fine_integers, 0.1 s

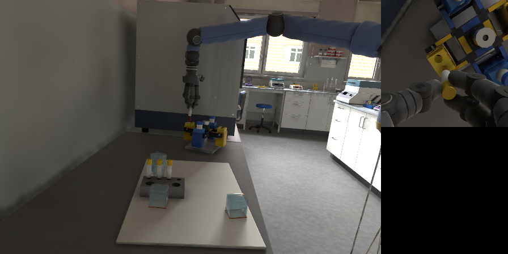R 846 -679 236, -1 4 -100, -45 89 4, 3, tips 0 -14 176, 15 14 178, -15 10 178. Base. Camera 922 786 463, -6 -97 -24, -100 4 7
84558,-67893,23606,7299,-30536,-690,326,0,-1374,17611,1517,1378,17807,-1517,1026,17783,0,0,0

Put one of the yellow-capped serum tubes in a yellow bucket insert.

84561,-67849,23112,7299,-30547,-682,0,0,-836,17398,1517,684,17524,-1517,802,17777,0,1,3
